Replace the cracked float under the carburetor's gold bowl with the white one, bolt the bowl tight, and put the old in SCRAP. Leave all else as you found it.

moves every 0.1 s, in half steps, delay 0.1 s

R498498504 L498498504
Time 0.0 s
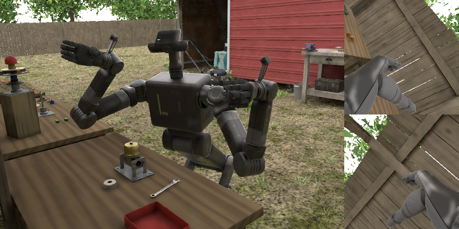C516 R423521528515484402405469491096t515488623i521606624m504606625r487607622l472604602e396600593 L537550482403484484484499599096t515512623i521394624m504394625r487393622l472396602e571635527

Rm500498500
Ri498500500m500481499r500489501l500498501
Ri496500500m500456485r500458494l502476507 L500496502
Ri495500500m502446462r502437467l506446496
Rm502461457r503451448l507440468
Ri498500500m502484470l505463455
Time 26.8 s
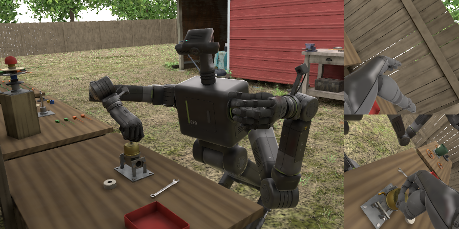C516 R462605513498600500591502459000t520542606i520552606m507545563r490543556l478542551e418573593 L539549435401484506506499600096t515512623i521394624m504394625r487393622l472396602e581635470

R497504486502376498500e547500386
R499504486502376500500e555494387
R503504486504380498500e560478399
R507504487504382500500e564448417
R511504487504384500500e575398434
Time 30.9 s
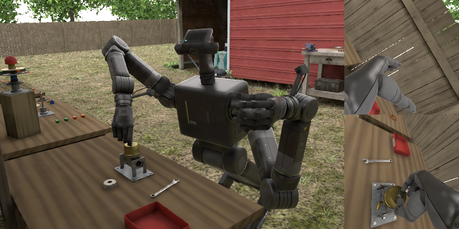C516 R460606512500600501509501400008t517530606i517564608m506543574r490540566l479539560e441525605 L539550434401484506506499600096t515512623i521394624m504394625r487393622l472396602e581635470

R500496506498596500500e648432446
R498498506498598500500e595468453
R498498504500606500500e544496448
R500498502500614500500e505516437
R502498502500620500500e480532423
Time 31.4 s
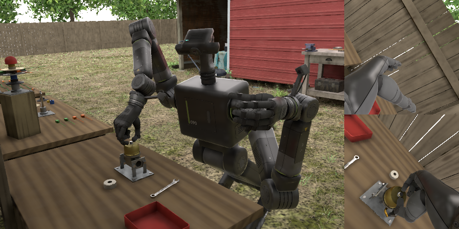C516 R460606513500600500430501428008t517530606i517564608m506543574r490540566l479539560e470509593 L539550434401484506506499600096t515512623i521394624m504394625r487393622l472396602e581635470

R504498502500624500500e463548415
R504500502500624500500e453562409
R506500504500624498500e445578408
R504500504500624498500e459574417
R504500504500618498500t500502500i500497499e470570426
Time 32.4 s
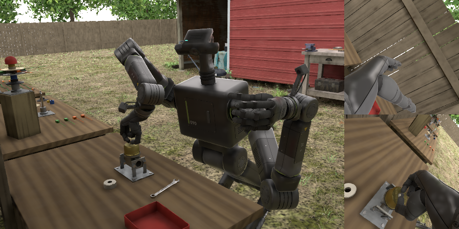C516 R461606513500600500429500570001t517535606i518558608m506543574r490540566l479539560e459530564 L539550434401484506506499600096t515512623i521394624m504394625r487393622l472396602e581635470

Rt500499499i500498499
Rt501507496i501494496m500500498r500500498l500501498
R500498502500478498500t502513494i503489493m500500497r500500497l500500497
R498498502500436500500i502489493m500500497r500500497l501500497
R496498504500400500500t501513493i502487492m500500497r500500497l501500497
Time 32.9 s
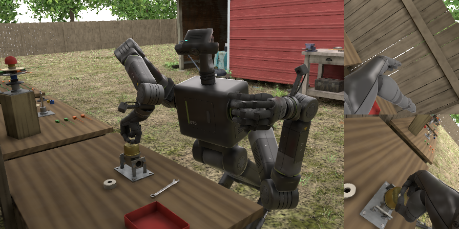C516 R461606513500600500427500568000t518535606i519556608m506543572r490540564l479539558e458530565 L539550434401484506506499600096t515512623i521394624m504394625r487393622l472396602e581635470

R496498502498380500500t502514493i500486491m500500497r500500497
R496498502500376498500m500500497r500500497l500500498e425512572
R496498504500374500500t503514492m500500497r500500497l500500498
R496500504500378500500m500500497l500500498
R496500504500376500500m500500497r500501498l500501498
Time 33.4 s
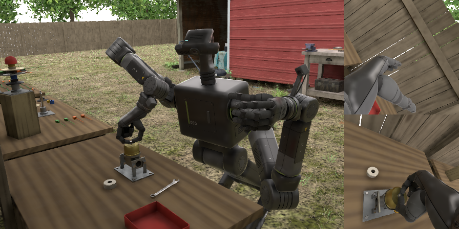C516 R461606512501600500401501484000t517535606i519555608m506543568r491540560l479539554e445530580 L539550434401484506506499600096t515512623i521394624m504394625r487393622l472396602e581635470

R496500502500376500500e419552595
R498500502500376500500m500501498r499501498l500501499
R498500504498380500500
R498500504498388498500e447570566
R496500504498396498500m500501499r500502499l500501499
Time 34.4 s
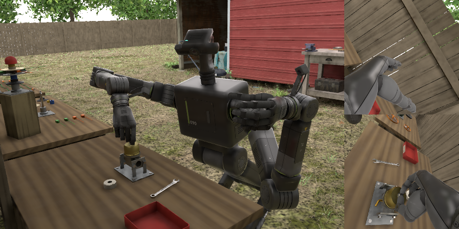C516 R461605511499600501540501408000t518535606i519556608m506545563r490543556l478542551e418562604 L539550434401484506506499600096t515512623i521394624m504394625r487393622l472396602e581635470

R496500502500382498500
R496500502502376498500
R498500504502376498500e532518395
R498500504500374498500e540498397
R498500504500374500500
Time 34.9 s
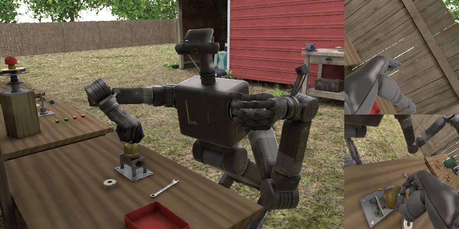C516 R461605511499600500598501479000t518536606i519556608m506545563r490543556l478542551e420577585 L539550434401484506506499600096t515512623i521394624m504394625r487393622l472396602e581635470

R498500504500378500500e553476408
R498500504502382500500e558452417
R498500504502388500500e561410439
R498500504502388500500e573380452
R496500504500390500500t501512493i503487492e583370463
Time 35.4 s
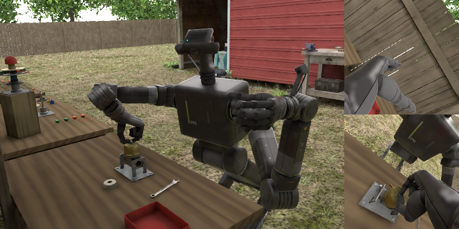C516 R462605512500600499572501570000t518536606i519556608m506545563r490543556l478542551e432568565 L539550434401484506506499600096t515512623i521394624m504394625r487393622l472396602e581635470

R496500504502416500500t500505497i501494497e568408475
R496500502502454502500t500499500i501500500
R496500502500484500500i500501500
R496498502500496500500t500498500i500502500
Rt500497501i499502499
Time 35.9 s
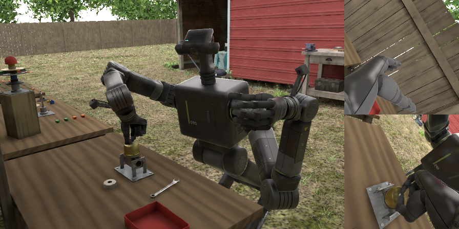C516 R462606512500600500523501597001t518535606i519558609m506545563r490543556l478542551e443550560 L539550434401484506506499600096t515512623i521394624m504394625r487393622l472396602e581635470

R502498502t500494502i499504500m500500501
Rt500497500i499506499m500499505r500498503l500499501
Ri500504500m500498507r500498506l501498505
Rm500499507r500499504l500499504
R502498502m500500506r500500502l500499502
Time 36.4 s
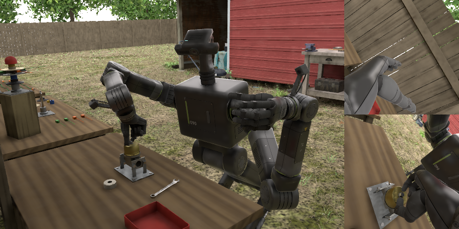C516 R462606512500600500523500597008t518531606i518564608m506544568r490541559l478540553e443550560 L539550434401484506506499600096t515512623i521394624m504394625r487393622l472396602e581635470

R504498500i500499500r500500502l501498503
hold
Rm500500501r500500502
Rr500500502l500500501
R500498504r500500502l500501501
Rr500500502
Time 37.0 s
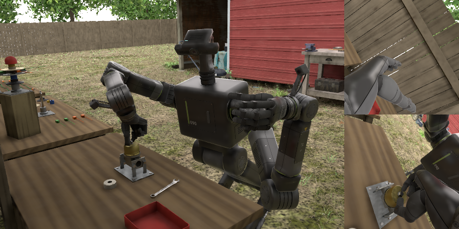C516 R462606511500600500523500597008t518531606i518564608m506543574r490541564l479538558e444550560 L539550434401484506506499600096t515512623i521394624m504394625r487393622l472396602e581635470

R500498502500528500500l500501501e496498506
R500498500498574500500
R498498500498610500500l500500501
R496498502500624500500e436528557
R496498502500624500500e429534572
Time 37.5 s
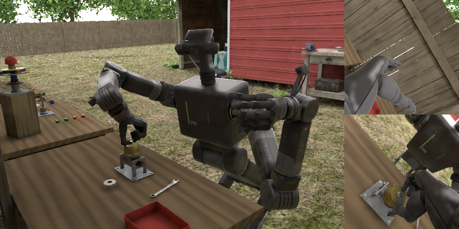C516 R462606511499600499566501575007t518531606i518564608m506543574r490541566l478539559e440551564 L539550434401484506506499600096t515512623i521394624m504394625r487393622l472396602e581635470

R498498502500624498500e422546584
R498496502498624498500e431544598
R498498502498624498500
R496496502498624500500
R498498504498624500500e484460604
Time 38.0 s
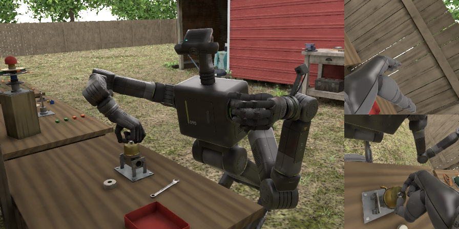C516 R461606511499600501599501484007t518531606i518564608m506543574r490541566l478539560e424559584 L538549434401484506506499600096t515512623i521394624m504394625r487393622l472396602e581635470

R498498506498622500500
R498496506498618500500e520422581
R498496504498610498500
R500496504498602498500e565386535
R502498504500598500500
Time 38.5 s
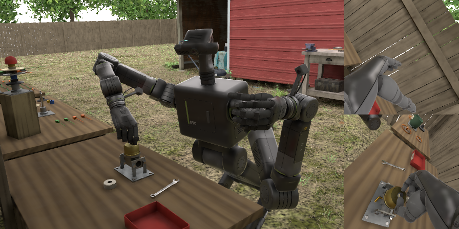C516 R461606511500600501545501410007t518531606i518564608m506543574r490541566l478539560e425545604 L539550434401484506506499600096t515512623i521394624m504394625r487393622l472396602e581635470

R502498504500594500500
R502498504500594500500e672358463
R500498504500596500500e694376447
R498496506500598500500e666416447
R500496506498596500500e599464454
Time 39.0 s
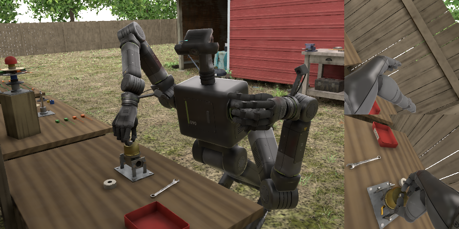C516 R461606512500600502470502405007t518531606i518564608m506543574r490541566l478539560e457514600 L539550434401484506506499600096t515512623i521394624m504394625r487393622l472396602e581635470

R498498504498602500500e543494455
R498498502498612500500e509514441
R502500502500622500500e486530425
R504498502500624500500e471544414
R506498502500624500500e457558409
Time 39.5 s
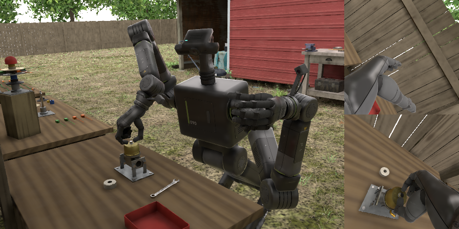C516 R461605512501600500411501454007t518531606i518564608m506543574r490541566l478539560e469511588 L538550434401484506506499600096t515512623i521394624m504394625r487393622l472396602e581635470

R504498504500624500500e447572408
R504500504500624498500e453578411
R504500504500624498500i500499500e468574422
R504500502502598498500t499505501i500495500e480558443
R502500502502554500500
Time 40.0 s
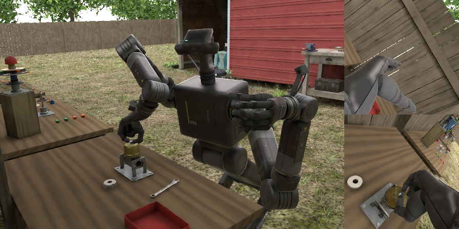C516 R462605512500600499419501558007t518531606i518563608m506543574r490541566l478539560e460526568 L538550434401484506506499600096t515512623i521394624m504394625r487393622l472396602e581635470

R500498504500520500500t500504500i501495500
Ri500500499
hold
Rt500501500
Rt500502500
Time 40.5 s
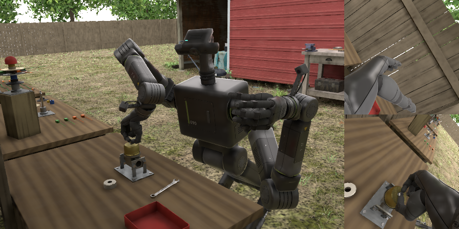C516 R462605512500600499429500570001t518536606i518560608m506543574r490541566l478539560e458530564 L539550434401484506506499600096t515512623i521394624m504394625r487393622l472396602e581635470

Rt500502500
Rt500503500
R500498504500474498500t500498500
R498498504500432498500t500503497i501494498m500500499r500500499l500500499
R496498504500398500500t501509493i502489494m500500497r500500497l501500497
R496498504500384500500t502513491i503486492e461484561
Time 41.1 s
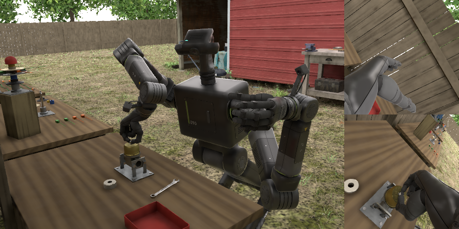C516 R462605512501600499422501563000t518537606i518561608m506543574r490541566l478539560e457529567 L539550434401484506506499600096t515512623i521394624m504394625r487393622l472396602e581635470

R498498502500382500500t502513492m500500497r500500497l501501497
R496498502500384500500t502514492m500500497r500500497l501501497
R496498500498384500500m500500497e430514584
R496498500498384500500m500500497r500500497l500500498
R498498498500382500500t504514492m500500497l500500498
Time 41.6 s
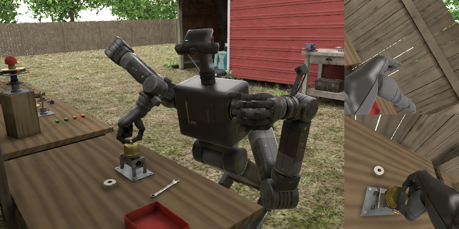C516 R461605513501600500406501466000t516538606i519558607m506544569r490541561l479540555e444529583 L539550434401484506506499600096t515512623i521394624m504394625r487393622l472396602e581635470

R498498498500384500500m500500497r500501497l500500498e424558586
R498498498500386500500
R498498498500392500500m500501498l500501499e445564564
R500498496500396500500m500501498r499501499l500501499
R500498496500400500500e454582524
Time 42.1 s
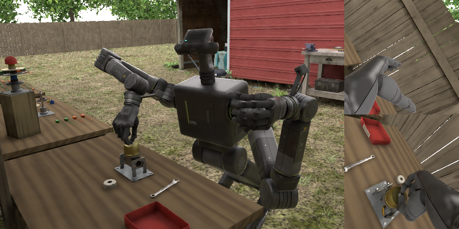C516 R461605512500600501472501404000t517538606i519558607m506544565r491541557l479540552e427542603 L538550434401484506506499600096t515512623i521394624m504394625r487393622l472396602e581635470

R502498496500400498500e450610502
R502498496500398498500t504515491i502488493r500501499l500501499e456632473
R502498496500392498500e468628454
R504500498502388498500
R508500499502384498500
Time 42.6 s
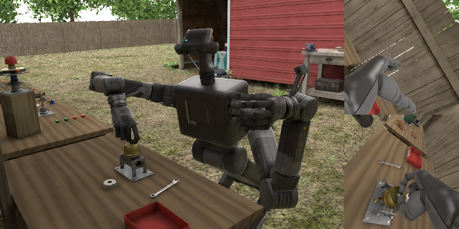C516 R460605511499600500552501415000t518537606i524557607m506545563r490543556l478542551e417566602 L538550434401484506506499600096t515512623i521394624m504394625r487393622l472396602e581635470

R508500501502382498500
R508500501502380498500e528524398
R508500503502378500500e538502395
R508500503502380500500t504515490i496488492e546492398
R506500506502380500500e552492400
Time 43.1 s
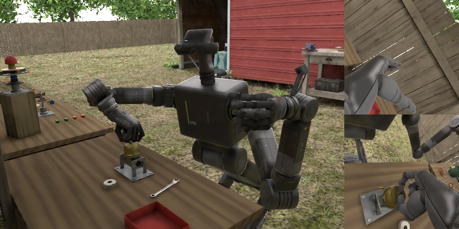C516 R461605511499600499600501492000t518537606i526557607m506545563r490543556l478542551e421575582 L539550434401484506506499600096t515512623i521394624m504394625r487393622l472396602e581635470

R506500504502380500500e557472411
R504500504502384500500t503515491i502489494e561436427
R504500504502386502500e570396442
R504500506502388502500e583374455 Le500500500
R502500506502386502500e588380467
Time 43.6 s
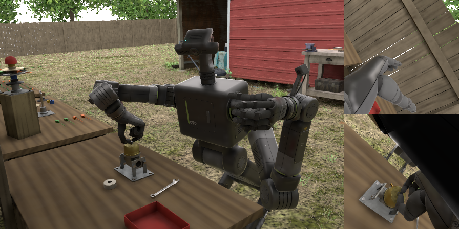C516 R462605511500600498571501570000t520538606i518558607m506545563r490543556l478542551e434564564 L539550434401484506506499600096t515512623i521394624m504394625r487393622l472396602e581635470

R500500506502384502500e580406474
R500500506502382502500e557440486
R498500506502410502500
R498500504502450502500
hold
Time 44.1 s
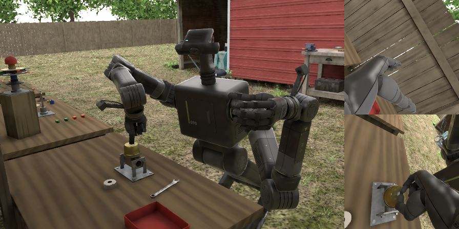C516 R463605512500600498481502598000t520538606i518559607m506545563r490543556l478542551e448545560 L539550434401484506506499600096t515512623i521394624m504394625r487393622l472396602e581635470

hold
Rt502513492
Rt501506496i501494497
Rt500499500i500499500
Ri500501500
Rt500498500i500502500
Rt500497500i499503500
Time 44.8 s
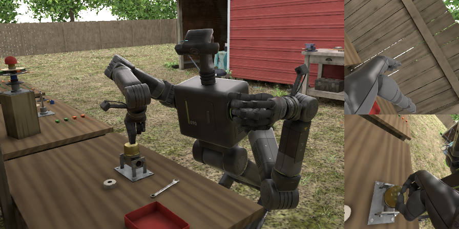C516 R462605512500600499474501596000t519538606i518559607m506545563r490543556l478542551e448545560 L539550434401484506506499600096t515512623i521394624m504394625r487393622l472396602e581635470

Rt500497500i499503500
hold
Rt499498500i500499500m500499504r500498502l500499501
Rt499496501i500501500m500499507r500498506l501498505
R500496504m500499507r500500505l500499504
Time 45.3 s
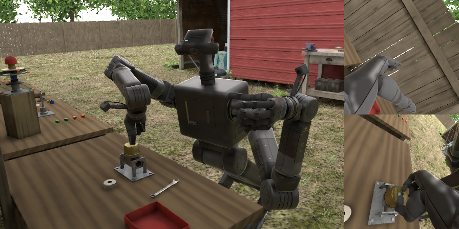C516 R462605512500600499474501597004t519534606i518563607m506544564r490542556l478542551e448545559 L539550434401484506506499600096t515512623i521394624m504394625r487393622l472396602e581635470

R502494504m500500506r500500503l500500504
Rt499499500m500500504r500500502l500499504
Rr500500502
Rm500500502r500500502l501499503
Rr500500502
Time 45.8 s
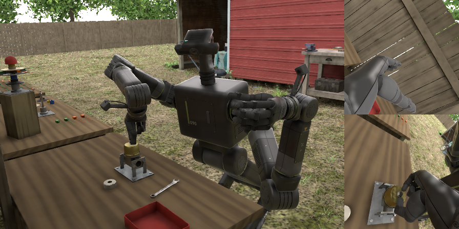C516 R463605512500600499474501597008t518531606i518564608m506543573r490541563l478539558e448544560 L539550434401484506506499600096t515512623i521394624m504394625r487393622l472396602e581635470

R498498502500508500500r500500502
R498496502500542498500e502500498
R496494500500580498500r500499501
R496488500500606498500r500499501
R496486500502608500500
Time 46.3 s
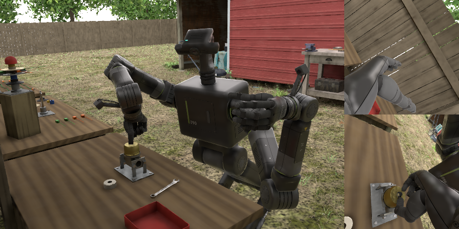C516 R462604512500600499507501600008t518531606i518564608m506543574r490541565l479539560e448545560 L539550434401484506506499600096t515512623i521394624m504394625r487393622l472396602e581635470

R496484502500590500500
R498486504500574500500
R500488506498582500500e447526542
R500488506500604500500e433534561
R496490506500620498500e420546578
